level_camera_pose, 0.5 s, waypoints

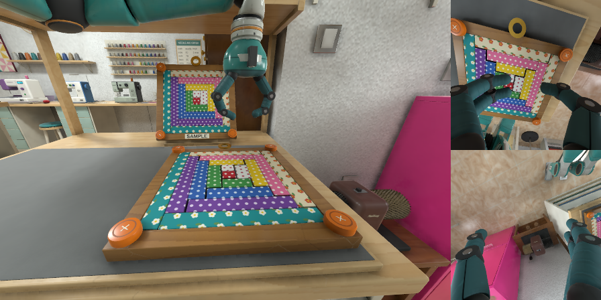R 458 -139 -34, 0 100 0, -95 0 30, 126, tips 0 -75 146, 12 74 147, -12 74 147. L 41 62 350, 0 100 1, 97 -1 23, 42, tips 0 30 130, 12 -29 131, -12 -29 131. Base. Head 18 22. Camera 195, 0 37 93, 100 0 0
R614465241500600500405500530126t500500500i500500500m500500500 L510515337500600501597499523042t500500500i500500500m500500500 B500500500 E500500

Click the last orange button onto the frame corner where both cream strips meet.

R615465242500600500405500530126 L497510329500600501597500523043t500502500 B499500500
